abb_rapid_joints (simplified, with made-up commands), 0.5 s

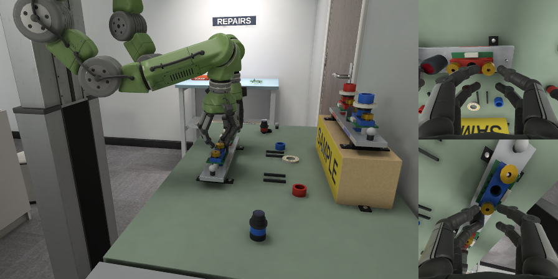R joints -20 -9 37 78 135 137 -60, 431 -38 87, -7 10 -99, -87 -50 1, 30, tips 18 -23 147, 18 23 147, -18 22 146, -18 -22 147. L joints -13 -10 32 86 131 132 52, 457 116 86, 6 -1 -100, 4 100 0, 29, tips 19 23 146, 18 -23 146, -18 -22 147, -18 22 146. Torso joints 818. Base. Camera 589 -826 366, -22 92 -33, 97 22 -2
T_ROB_R: MoveAbsJ [-20.1,-8.6,36.8,78.0,135.2,137.3,-59.7], v10, fine, tool0;
T_ROB_R: g_MoveTo 29.7;
T_ROB_R: Set_thumb [18.2,-22.8,146.9];
T_ROB_R: Set_index [18.4,22.9,146.9];
T_ROB_R: Set_middle [-18.4,22.1,146.4];
T_ROB_R: Set_ring [-18.4,-22.1,146.8];
T_ROB_L: MoveAbsJ [-12.5,-10.3,32.3,86.3,131.4,131.8,51.8], v10, fine, tool0;
T_ROB_L: g_MoveTo 29.3;
T_ROB_L: Set_thumb [18.9,22.7,146.2];
T_ROB_L: Set_index [18.4,-22.6,146.1];
T_ROB_L: Set_middle [-18.4,-22.4,147.0];
T_ROB_L: Set_ring [-18.4,22.1,146.3];
Set_torso [818.2];
Set_base [0.0,0.0,0.0];

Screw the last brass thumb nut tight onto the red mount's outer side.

T_ROB_R: MoveAbsJ [-21.7,-13.7,52.4,62.0,129.3,137.4,-128.5], v150, fine, tool0;
T_ROB_R: g_MoveTo 30.0;
T_ROB_R: Set_thumb [18.2,-22.9,146.9];
T_ROB_R: Set_index [18.4,22.6,146.8];
T_ROB_R: Set_middle [-18.4,21.7,146.3];
T_ROB_R: Set_ring [-18.4,-21.3,146.3];
T_ROB_L: MoveAbsJ [-10.5,-5.9,23.9,91.0,126.3,139.0,107.8], v80, fine, tool0;
T_ROB_L: g_MoveTo 29.1;
T_ROB_L: Set_thumb [18.9,22.8,146.2];
T_ROB_L: Set_index [18.4,-22.6,146.0];
T_ROB_L: Set_middle [-18.4,-22.3,147.0];
T_ROB_L: Set_ring [-18.4,21.7,146.0];
Set_torso [820.9];
Set_base [-0.2,0.0,0.0];
